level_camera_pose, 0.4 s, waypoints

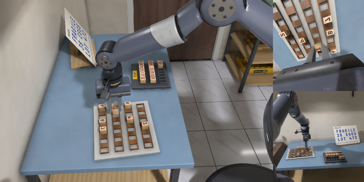R -83 646 633, 1 100 0, -99 1 -14, 21. Camera 698, -1 67 75, 100 1 0
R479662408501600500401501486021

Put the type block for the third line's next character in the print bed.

R485656416501600500401501486011
